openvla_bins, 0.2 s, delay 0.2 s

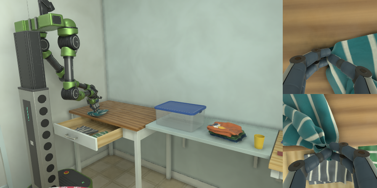R -456 162 2017, 20 87 45, 79 13 -60, 0, tips 0 -5 141, 12 7 144, -12 7 144. L -493 168 2284, 9 97 23, 67 12 -74, 0, tips 0 5 140, 12 -7 143, -12 -9 144. Base. Camera 1400, -2 -98 -20

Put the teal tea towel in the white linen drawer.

128 128 128 128 128 128 0 128 128 128 128 128 128 128 128 128 128 127 128 128 128 128 1 128 127 127 128 129 127 128 129 128 128 128 128
